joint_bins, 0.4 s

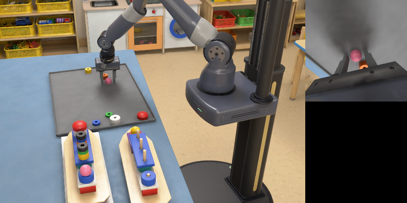R joints 41 56 79 -13 40 -112, 439 -366 19, -2 -17 -98, 99 -15 1, 46. Torso joints 517. Base. Camera 794 1232 865, -29 -81 -51, -94 34 0

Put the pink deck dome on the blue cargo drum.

128 129 126 128 131 128 46 128 128 128 128
